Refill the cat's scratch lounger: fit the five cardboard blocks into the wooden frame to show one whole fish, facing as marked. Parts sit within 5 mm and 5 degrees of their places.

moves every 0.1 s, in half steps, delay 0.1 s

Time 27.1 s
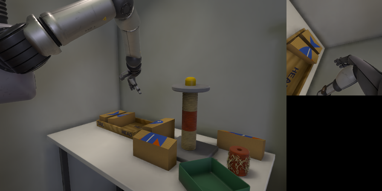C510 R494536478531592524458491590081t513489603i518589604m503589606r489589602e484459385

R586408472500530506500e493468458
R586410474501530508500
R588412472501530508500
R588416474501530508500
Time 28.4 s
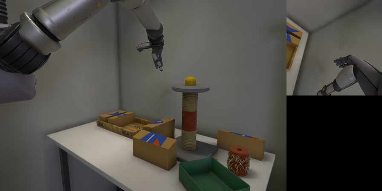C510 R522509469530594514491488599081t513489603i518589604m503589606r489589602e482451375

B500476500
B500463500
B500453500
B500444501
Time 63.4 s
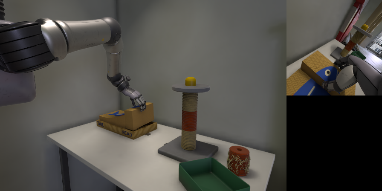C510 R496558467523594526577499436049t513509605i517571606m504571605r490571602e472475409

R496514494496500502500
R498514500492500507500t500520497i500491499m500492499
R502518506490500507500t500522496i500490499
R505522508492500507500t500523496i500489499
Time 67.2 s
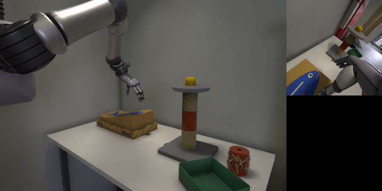C510 R491541458508595531576514437081t513490603i518589604m503590605r489590603e479461396

hold
hold
hold
hold
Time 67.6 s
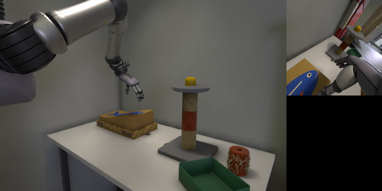C510 R491540458508595531576514437081t513490603i518589604m503590605r489590603e479460395

hold
hold
hold
hold
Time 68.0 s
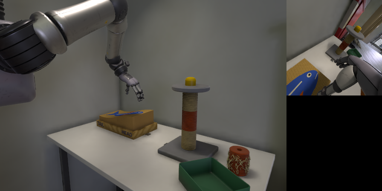C510 R491540458508595531576514437081t513490603i518589604m503590605r489590603e479460395

hold
hold
hold
hold
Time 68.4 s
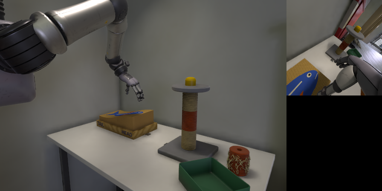C510 R491540458508595531576514437081t513490603i518589604m503590605r489590603e479460395

done
